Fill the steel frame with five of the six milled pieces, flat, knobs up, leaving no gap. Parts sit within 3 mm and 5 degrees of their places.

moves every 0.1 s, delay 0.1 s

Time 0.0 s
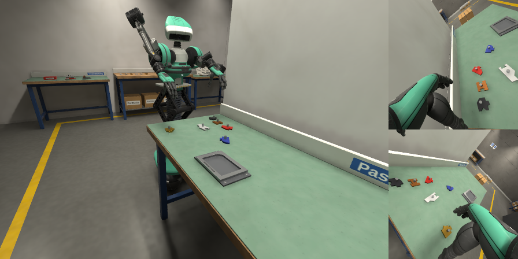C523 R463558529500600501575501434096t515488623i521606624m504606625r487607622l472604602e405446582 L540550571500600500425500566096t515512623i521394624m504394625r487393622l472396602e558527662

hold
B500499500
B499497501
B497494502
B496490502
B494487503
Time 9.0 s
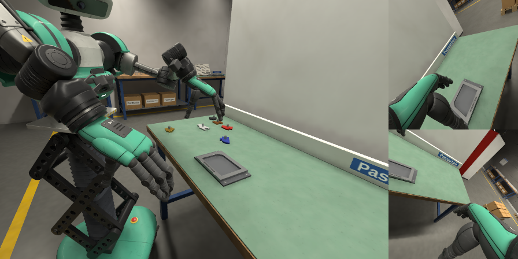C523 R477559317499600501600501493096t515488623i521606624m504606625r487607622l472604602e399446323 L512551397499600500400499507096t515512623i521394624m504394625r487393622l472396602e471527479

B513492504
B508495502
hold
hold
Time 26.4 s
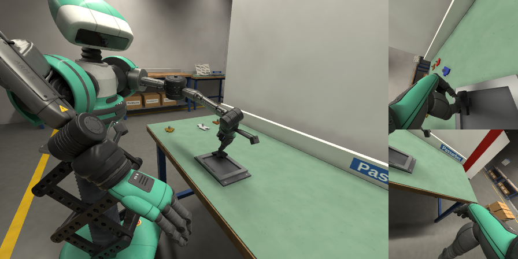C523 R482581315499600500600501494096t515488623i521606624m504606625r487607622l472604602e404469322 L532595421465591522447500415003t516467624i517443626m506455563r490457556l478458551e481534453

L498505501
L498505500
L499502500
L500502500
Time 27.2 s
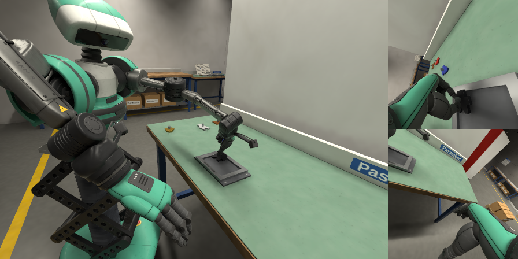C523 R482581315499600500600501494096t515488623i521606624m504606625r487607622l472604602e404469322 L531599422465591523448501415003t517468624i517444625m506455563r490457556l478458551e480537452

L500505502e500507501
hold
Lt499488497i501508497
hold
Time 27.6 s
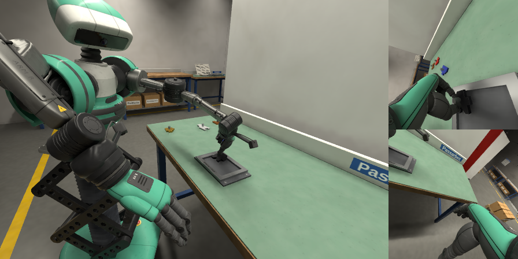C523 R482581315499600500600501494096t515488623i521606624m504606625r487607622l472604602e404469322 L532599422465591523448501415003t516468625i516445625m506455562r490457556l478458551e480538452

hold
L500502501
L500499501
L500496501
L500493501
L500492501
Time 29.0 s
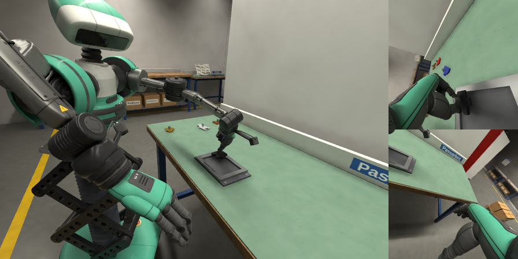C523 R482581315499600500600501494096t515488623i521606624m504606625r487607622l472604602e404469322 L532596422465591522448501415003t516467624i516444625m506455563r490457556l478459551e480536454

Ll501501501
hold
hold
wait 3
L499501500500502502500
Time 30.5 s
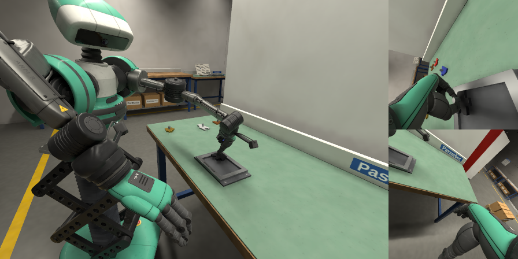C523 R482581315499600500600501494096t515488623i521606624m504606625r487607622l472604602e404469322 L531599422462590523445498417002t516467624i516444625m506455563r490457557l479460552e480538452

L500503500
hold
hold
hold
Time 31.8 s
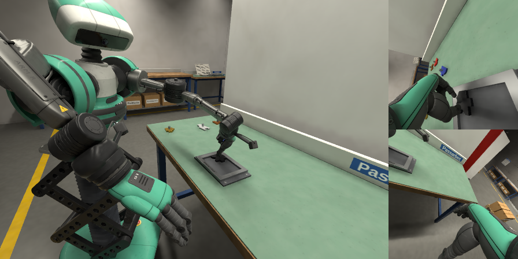C523 R482581315499600500600501494096t515488623i521606624m504606625r487607622l472604602e404469322 L531597422462590523445499417016t515475624i516434626m506456565r490459559l479461554e480537453

L505471516497500496500m500500505r500501504e512477531
L510475533495500493500m500499504l500500502e513469549
L514483547494500490500m500500502r500500502l500500502e509473563
L515490555492499488500m500500502e504479567
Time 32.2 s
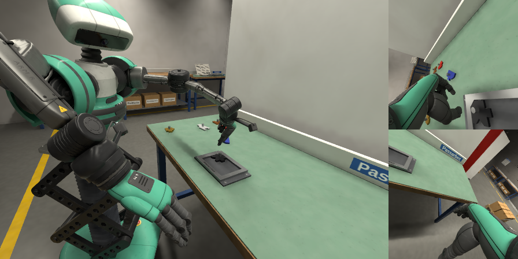C523 R482581315499600501600501494096t515488623i521606624m504606625r487607622l472604602e404469322 L536587435473595518445500417019t515477624i515430626m506456571r490460563l479461558e485526473

L516496556492499488500m500500502r500500502e497482563
L516499555492499488500m500500502r500500502l500500501e491488560
L515500554493499489500e487493555
L514504551494500489500m500500501
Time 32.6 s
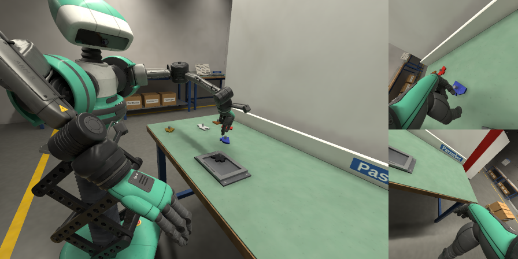C523 R482581315499600501600501494096t515488623i521606624m504606625r487607622l472604602e404469322 L543587458490599506446500416019t515477624i515430626m506456573r490460565l478461559e481521499

L513509545494500490500m500500501
L509513531496500494500
L505514516
L502510505
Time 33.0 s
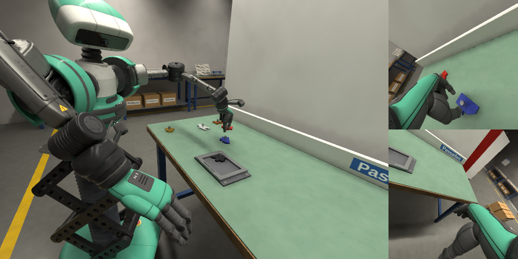C523 R482581315499600500600501494096t515488623i521606624m504606625r487607622l472604602e404469322 L547592472500600500446500416019t515477624i515430626m506456574r490460566l478461559e476523511

hold
hold
L500499501
hold
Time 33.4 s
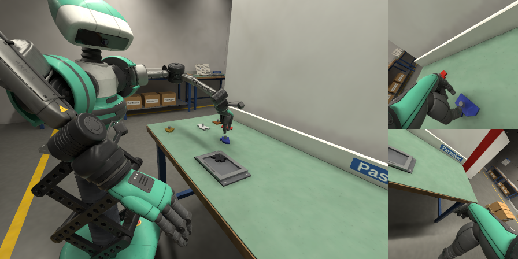C523 R482581315499600500600501494096t515488623i521606624m504606625r487607622l472604602e404469322 L547593472499600501446500416019t515477624i515430626m506456574r490460566l478461559e476524511

hold
hold
L499504499t500495500i500507499
L498510499
L498516500i500506500
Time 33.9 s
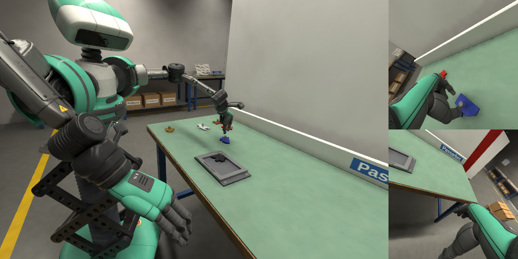C523 R482581315499600500600501494096t515488623i521606624m504606625r487607622l472604602e404469322 L547595472500600501446500416013t515474624i515435625m506456574r490460566l478461559e476525511

L498519500t500496500i500504500
L498516500t500496500i500504500
L499512500i500505500
Lt499496500i500505500
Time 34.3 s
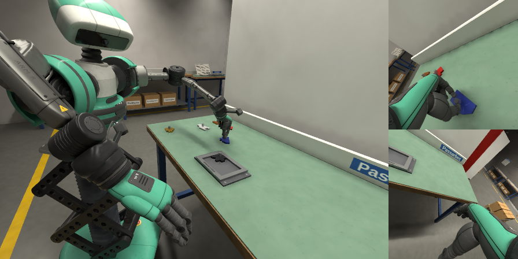C523 R482581315499600500600501494096t515488623i521606624m504606625r487607622l472604602e404469322 L546602472499600501446500416007t515470624i516440625m506456574r490460566l478461559e476528511

Lt499500500i501505500
L500500500t500501500i501505500
Lt500497499i500503499
Lt501492498i501505498m500500498r500500498l501499498
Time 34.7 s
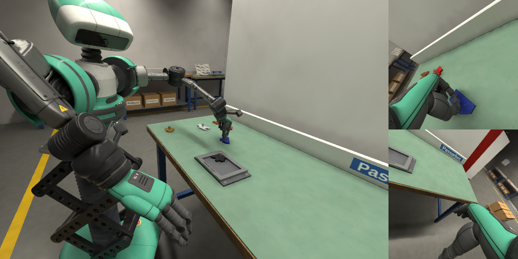C523 R482581315499600500600501494096t515488623i521606624m504606625r487607622l472604602e404469322 L546602472500600501446500416005t515470624i516444626m506456574r490460566l478461559e476528511

Lt501493499i500502499m500500497r500500497
Li501503499m500500497l501500497
Lm500500497r500500497l500500498
Li501505499m500500497
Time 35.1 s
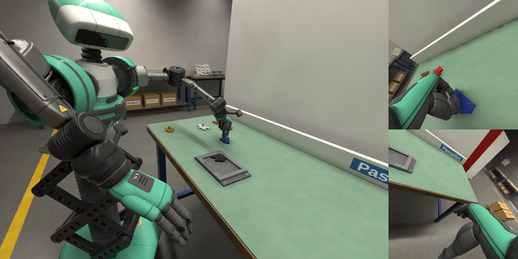C523 R482581315499600500600501494096t515488623i521606624m504606625r487607622l472604602e404469322 L546602472499600501446500416003t515467624i516443626m507456571r491460563l479461556e476528511

Lr499499498l500499499
L500498500
L500492500
L499483498
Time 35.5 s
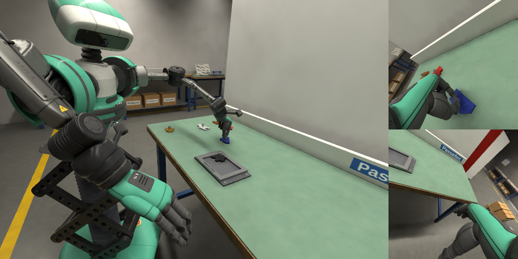C523 R482581315499600500600501494096t515488623i521606624m504606625r487607622l472604602e404469322 L546601472499600501446500416003t515468625i516443626m507456569r490459561l479460555e476528511

L499470492500505500500i500505498m500500499r500499499l500500499
L498462482500512500500t501494498i501506497m500500498
L496469463500518500500t501493498i501507497r500499498l500500498
L494482447500522500500t501492498m500500498l500499498e508489482
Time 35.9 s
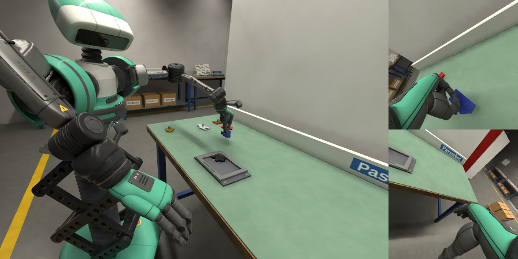C523 R482581315499600500600501494096t515488623i521606624m504606625r487607622l472604602e404469322 L545588464500600501433500425003t515467624i516443625m507456567r490458560l478460554e476523511

L494492438500523500500t501491498i501508498m500500497r500499498e510493476
L494497436500523500500r500499498l500499498e511498472
L494499436500524500500m500499498r500499498e510500471
L493500436500524500500m500499498e509501469
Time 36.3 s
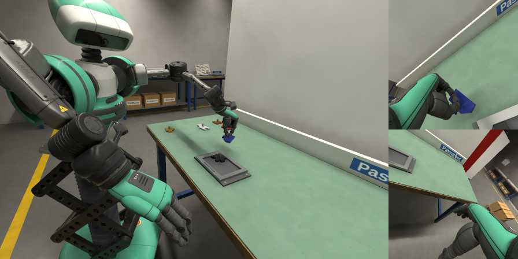C523 R482581315499600500600501494096t515488623i521606624m504606625r487607622l472604602e404469322 L543586437500600501412500453002t516467624i516443626m507456564r490457557l478459552e481521499

L493500436499524500500e508502467
L493502437499523500500e506503467
L494509441499520500500e505507466
L495516448499516500500e503511467
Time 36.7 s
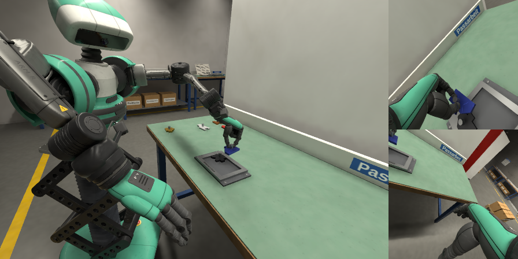C523 R482581315499600500600501494096t515488623i521606624m504606625r487607622l472604602e404469322 L541588410500600501401500485003t516467624i516443626m507455563r490457557l478459552e484523484

L497521467500509500500
L498520485
L499514496
L500504500499500499500
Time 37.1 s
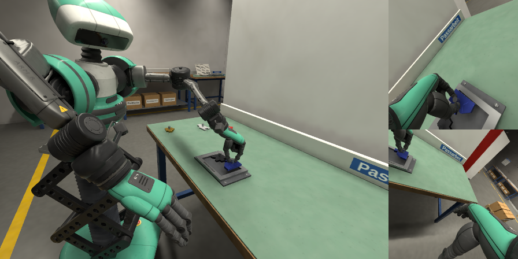C523 R482581315499600500600501494096t515488623i521606624m504606625r487607622l472604602e404469322 L540596400499600501400500493003t516467624i516443626m507455563r490457557l478459552e485527476

hold
hold
hold
hold
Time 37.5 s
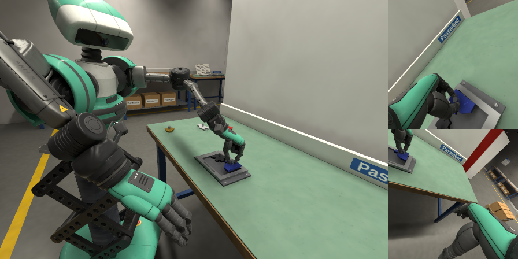C523 R482581315499600500600501494096t515488623i521606624m504606625r487607622l472604602e404469322 L540596400500600501400500493003t516467624i516443626m507455563r490457557l478459552e485527477

hold
Li501509497r500500499l501501501
hold
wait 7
L500501501499502499500
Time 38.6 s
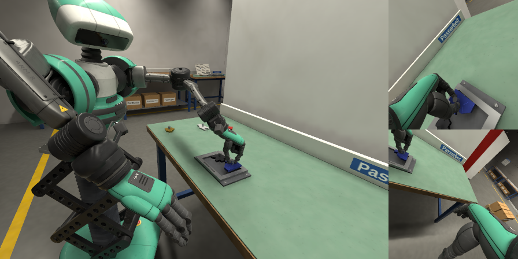C523 R482581315499600500600501494096t515488623i521606624m504606625r487607622l472604602e404469322 L540596400500600501400500493003t516467624i516443626m507455563r490457556l478460552e485527477

L500502502498504498500
L499502502497504498500
L499502501498503498500
L500502501
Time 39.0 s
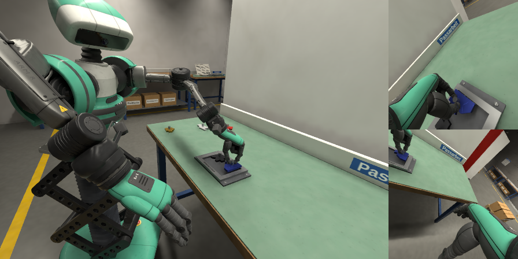C523 R482581315499600500600501494096t515488623i521606624m504606625r487607622l472604602e404469322 L540597401503600498400503498003t516467624i516443626m507455563r490457556l478460552e485528480

L500502500
L500502500
L499502500
L500503500
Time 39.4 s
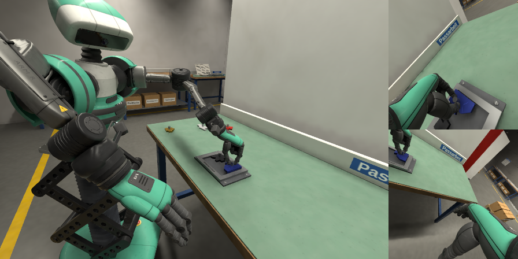C523 R482581315499600500600501494096t515488623i521606624m504606625r487607622l472604602e404469322 L540598401503600498400503498003t516467625i516443626m507455563r490457556l478460552e485529480

L501505499
L501504499
L500503500
hold
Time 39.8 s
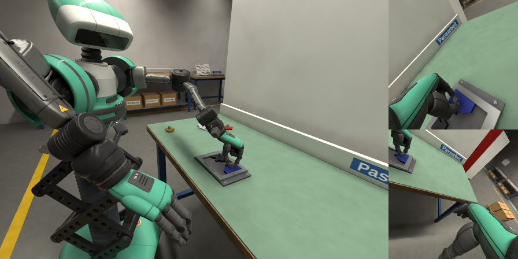C523 R482581315499600500600501494096t515488623i521606624m504606625r487607622l472604602e404469322 L540600400503600498400503499003t516467625i516443626m507455563r490457556l478460552e485530479

hold
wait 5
L500501500t501496499i501504499
L500502500t500499500i500501500
Lt500501500i500499500
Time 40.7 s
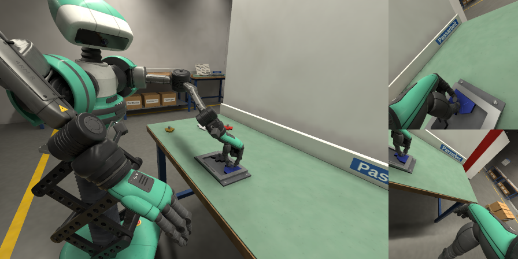C523 R482581315499600500600501494096t515488623i521606624m504606625r487607622l472604602e404469322 L540600401503600497400503498004t516467625i516443626m507455563r490457556l478460552e485530479

Lt500502500i500498500
L500500500t500502500i500498500
L499497500t500503500i499497500
L500491500t500509500i499491500m500502503r500501502l500500502
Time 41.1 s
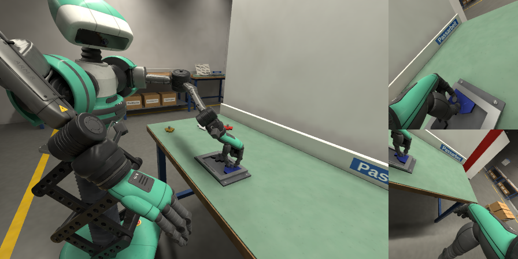C523 R482581315499600500600501494096t515488623i521606624m504606625r487607622l472604602e404469322 L540600401503600498400503498007t515470625i516440626m507455563r490457556l478460552e485530480

L500484502t500509500i499489500m500501503r500503504l500500503e500490504
L500475511499498500500t500505500m500501507r500502506l500501503e500484512
L501470524500494500500r500501503l501502503e498482521
L502476542500488500500m500500503r500500502l501502503e496486530
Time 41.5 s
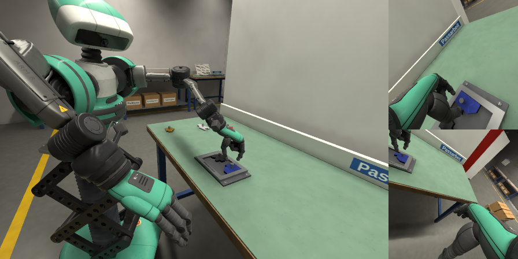C523 R482581315499600501600501494096t515488623i521606624m504606625r487607622l472604602e404469322 L540591406504600497400503494019t515477625i515430626m507456569r490460562l478461556e484524485

L503486556500483500500m500500502r500500502e494490535
L503495562501479501500m499500502e493495535
L503498563501477501500r500500502l500500501e491497534
L503500564500477501500m500500502r500500502e490499532
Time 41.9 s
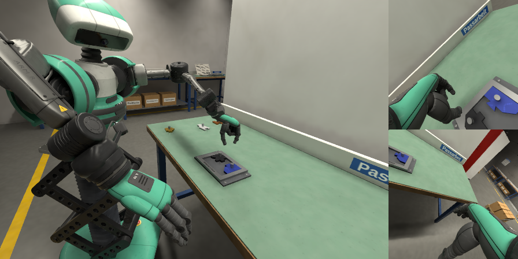C523 R482581315499600500600501494096t515488623i521606624m504606625r487607622l472604602e404469322 L541587431504600499406503466019t515477625i515429626m506457571r490460564l479462558e481522500

L504500564500477501500m500500502r500500502l500499501e488498531
L503500564501477501500m500500502r500500502e488500528
L503499563501477501500m500500502l500499501e487499526
L503501563501477501500
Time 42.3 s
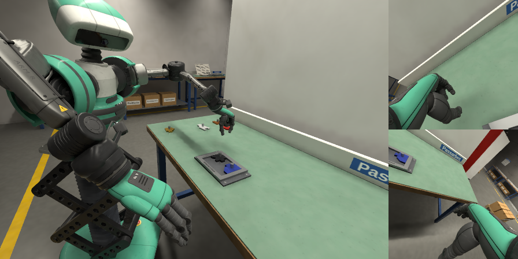C523 R482581315499600500600501494096t515488623i521606624m504606625r487607622l472604602e404469322 L542587458503600500423502436019t515477625i515429626m506457573r490460566l478461559e475521513

L504500563500477501500
L503500563500477501500
L503499563501477501500e487499518
L503500563501477501500e489500515
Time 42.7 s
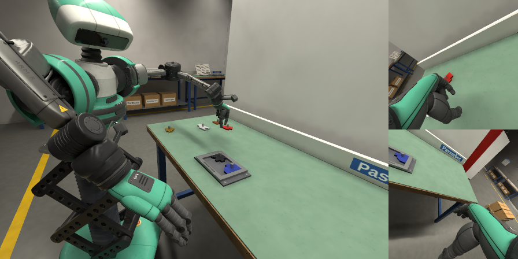C523 R482581315499600500600501494096t515488623i521606624m504606625r487607622l472604602e404469322 L543587486502600501449502414019t515477625i515429626m506457574r490460566l478461559e469522522

L503499563500477501500e489501514
L503499563500477501500e491503511
L504499563500477500500e493502508
L503500563500477500500e496503505
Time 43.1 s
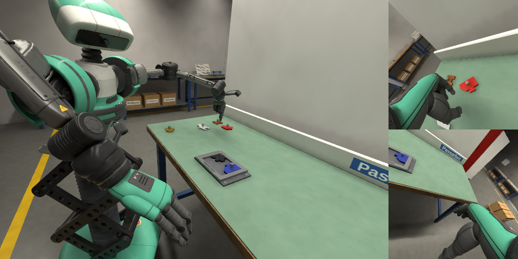C523 R482581315499600500600501494096t515488623i521606624m504606625r487607622l472604602e404469322 L544587513501600501481501402019t515477625i515429626m506457574r490460566l478461559e464523527

L502500562500478500500e498503503
L503503559500481500500e501505500
L503509554500485500500e502506498
L502513538501492500500
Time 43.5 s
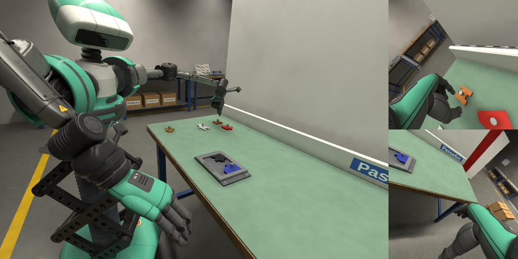C523 R482581315499600500600501494096t515488623i521606624m504606625r487607622l472604602e404469322 L545589539500600500510500401019t515477625i515429626m506457574r490460566l478461559e464525528

L501515520501497500500
L500511507
hold
hold
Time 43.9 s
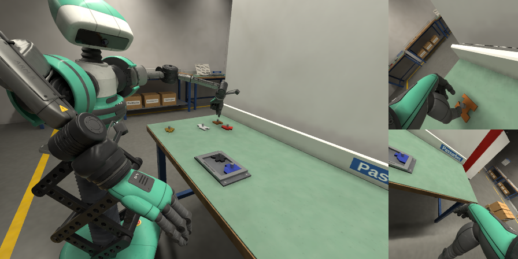C523 R482581315499600500600501494096t515488623i521606624m504606625r487607622l472604602e404469322 L545593544500600500513500401019t515477625i515429626m506457574r490460566l478461559e465527527

hold
hold
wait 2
L500504499t499494500i500508500
L500510497
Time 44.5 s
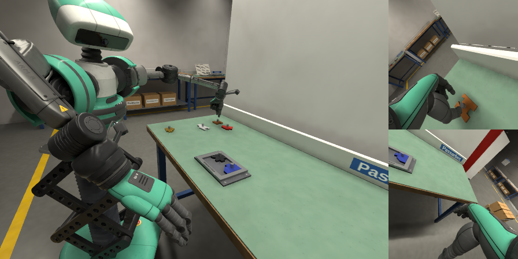C523 R482581315499600500600501494096t515488623i521606624m504606625r487607622l472604602e404469322 L545594544500600501513501401017t515476625i515430626m506457574r490460566l478461559e465527527

L499515496t500494500i501508500
L499518497t500495499i501508499
L500516498t500495500i501508500
L500511499t500495500i500507500
